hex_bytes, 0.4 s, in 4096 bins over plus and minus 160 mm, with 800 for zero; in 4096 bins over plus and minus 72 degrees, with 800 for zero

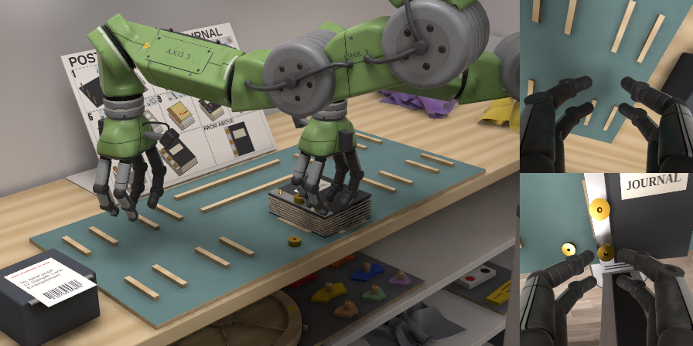R 102 550 1208, 0 100 0, 82 0 57, 26, tips 18 -21 146, 18 21 147, -18 21 146, -18 -21 146. L -209 516 1132, 0 100 0, -48 0 -88, 32, tips 18 24 147, 18 -24 146, -18 -24 147, -18 24 146. Base. Camera 626, -1 38 92, 100 2 0

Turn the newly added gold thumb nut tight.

84D8AA81B8007FF2CCCAC800800800800800800800800800800800800800800800800800800BE1800800800800800800800800800800800800800800800
